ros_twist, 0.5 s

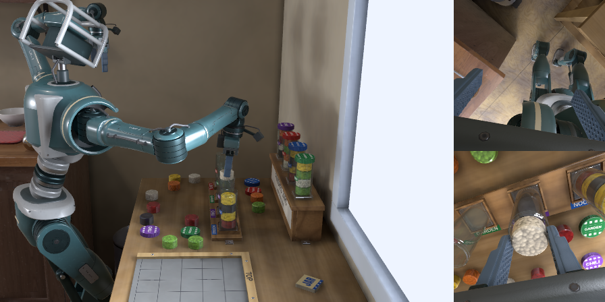R 426 -397 163, -9 7 -99, -55 -84 -1, 43. L 241 257 414, 0 0 -100, 0 -100 0, 110. Base. Camera -446 -1796 761, 50 81 -31, 85 -52 2

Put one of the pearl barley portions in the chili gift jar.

right_twist: {linear: {x: 0.000, y: 0.000, z: -0.012}, angular: {x: 0.00, y: 0.00, z: 0.00}}
right_gripper: {position: 0.057}
left_twist: {linear: {x: 0.000, y: 0.000, z: 0.000}, angular: {x: 0.00, y: 0.00, z: 0.00}}
left_gripper: {position: 0.110}
cmd_vel: {linear: {x: 0.000, y: 0.000}, angular: {z: 0.000}}
